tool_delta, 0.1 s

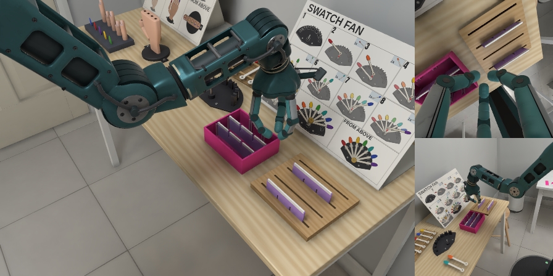R 129 563 613, 5 97 -25, -42 -21 -88, 16, tips 0 -16 152, 14 8 152, -14 8 152. Base. Camera 1474, -3 69 73, 100 4 0

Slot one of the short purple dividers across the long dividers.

R524506514505494515501i500500500m500500500
